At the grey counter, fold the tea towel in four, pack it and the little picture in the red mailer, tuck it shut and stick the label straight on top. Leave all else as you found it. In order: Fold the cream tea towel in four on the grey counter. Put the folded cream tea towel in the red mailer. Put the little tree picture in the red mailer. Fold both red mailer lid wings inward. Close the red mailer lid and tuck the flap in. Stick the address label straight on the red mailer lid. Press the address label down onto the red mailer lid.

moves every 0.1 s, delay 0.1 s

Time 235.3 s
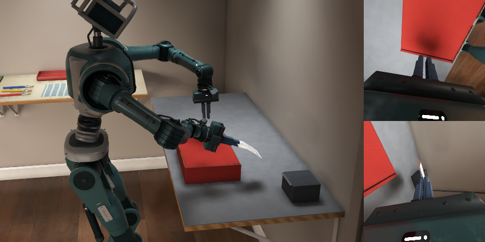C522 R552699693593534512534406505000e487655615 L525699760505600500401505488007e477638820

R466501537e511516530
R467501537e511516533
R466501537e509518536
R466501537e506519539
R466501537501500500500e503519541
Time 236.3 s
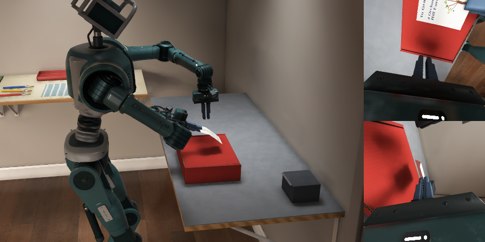C522 R519700730593534512534406504000e493674653 L525699760505600500401505488007e478638820

hold
L500500501
hold
hold
R501501500
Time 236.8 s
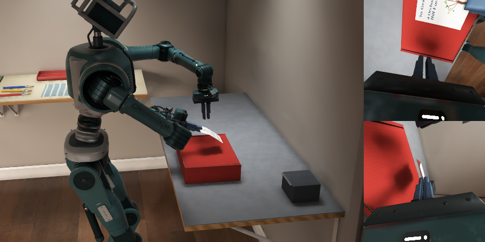C522 R519700730593534512534406504000e493674653 L525699760505600500401505488007e477638820

hold
hold
hold
R497512498500501500500
R495524496
R495526497
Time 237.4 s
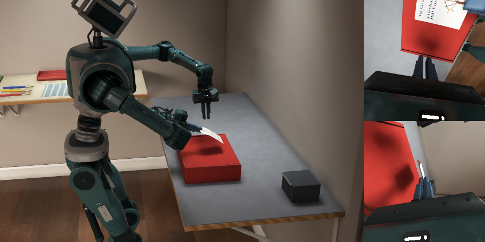C522 R519703730593534512534406504000e492675653 L525699760505600500401505488007e477638820

R495522499
R493519500
R492518499 L501501497
R493515499 L505505480
R494513499e497503502 L510509461
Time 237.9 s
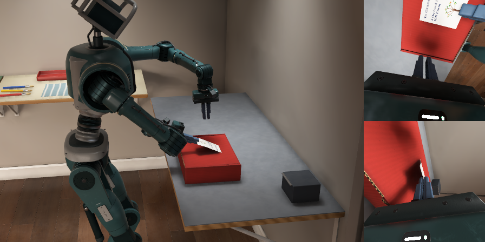C522 R515716729593534511533406504000e487681653 L525700758505600500401505487007e479638817

R496511499 L512510453
R499507500 L512512454
L510520459500500500500
R500501500 L508528466
L504538479e505517475
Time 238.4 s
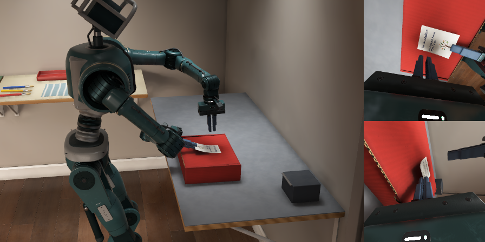C522 R514720729593534512534406504000e486682654 L530707736505600501401505488007e488643799

L501543492e500519486
L500535500e499517492
L500522501
L500510500
hold
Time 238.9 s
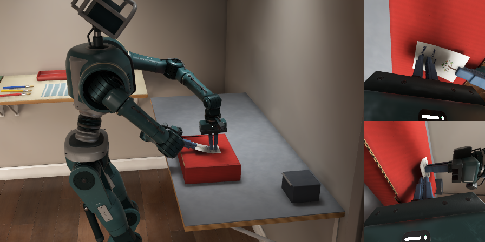C522 R514720729593534512534406504000e487682654 L532724731505600500401505487008e488651791

hold
R499499500500500501510
R500498500500500501509
hold
R498499499
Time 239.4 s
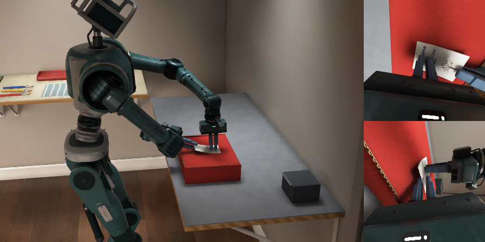C522 R514719729593534511534406505010e487682654 L532724731505600500401505487008e488651791

R494499499
R489500498
R482500497
R478499494 L498506500
R484494480 L492498499
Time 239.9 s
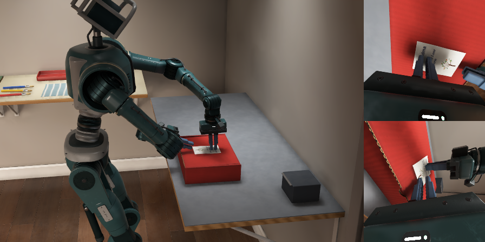C522 R508719728593535512534406505008e485684654 L532724731505600500401505487008e488651791

R494489465e489503461 L484490498
R500486459e485500450 L482490497
R504486458 L482497497
R508487458500500499500 L490506499
R511488459 L497511500
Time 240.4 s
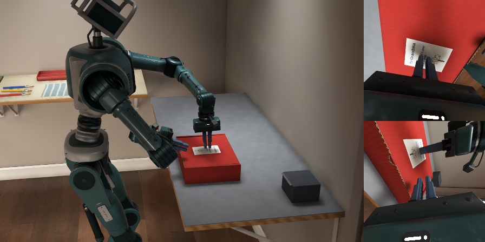C522 R504713710593535512535406505008e480683634 L524721729505600500401505488007e488650795

R512489459e495472457 L499508500
R512489459500500500540e492469457 L498501499
R513490456500500500540e485465455 L491493499
R515492453500500499540e478462454 L484486498
R515492452500500499537e472461458 L481491497
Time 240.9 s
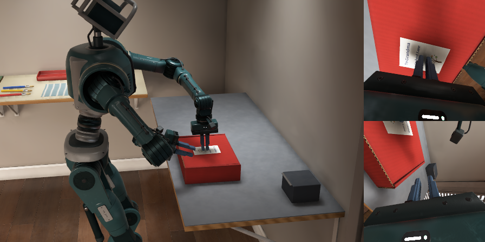C522 R511707684593535512534406505028e472662604 L520722729505600500401505488007e487650797

R514492455 L482501497
R509495473 L489509498
R503499491 L496512499
L500509500
L501499500500500500540
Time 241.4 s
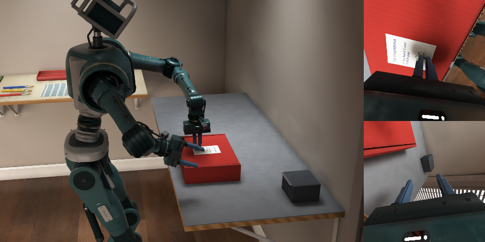C522 R516704668593534512534406504060e463652594 L514724728505600501401505487007e486652797

L500479501500500500540
L500461504500500500540e502478510
L496458516500500500540e498475520
L492463528500500500534e491479531
L490472537e486483535
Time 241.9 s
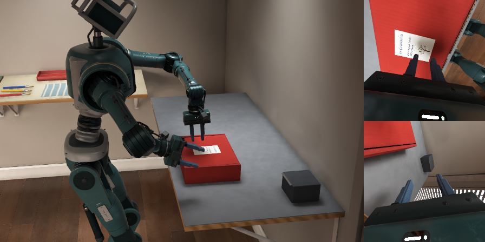C522 R516704668593534512534406504060e463652594 L513709733505600501401505488040e485642806

L489477541e481485538
L489479542e477486539
L488480543
L488480543
L489481540
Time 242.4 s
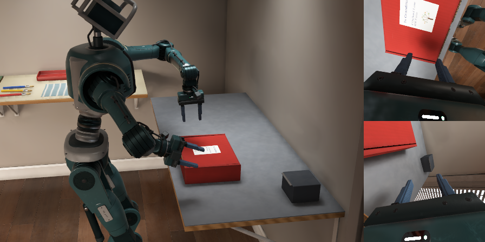C522 R516704668593534512534406505060e463652594 L507697754506600500401506488060e475636823

L493489525
R500500500 L498496508
hold
hold
hold
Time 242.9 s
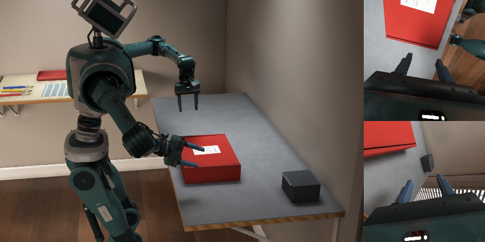C522 R516704668593534512534406504060e463652594 L504692765505600500401505488060e467634832

hold
hold
hold
hold
hold
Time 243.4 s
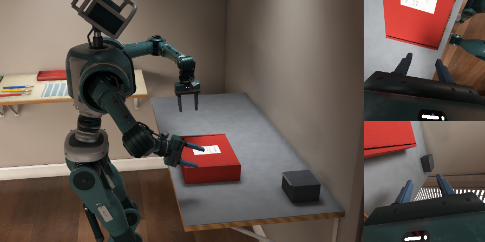C522 R516704668593534512534406505060e463652594 L504692765505600501401505488060e467634832

hold
hold
hold
hold
hold
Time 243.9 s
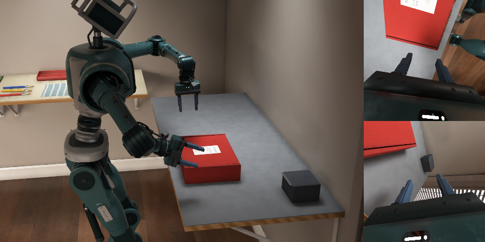C522 R516704668593534512534406505060e463652594 L504692765505600501401505488060e467634832

done
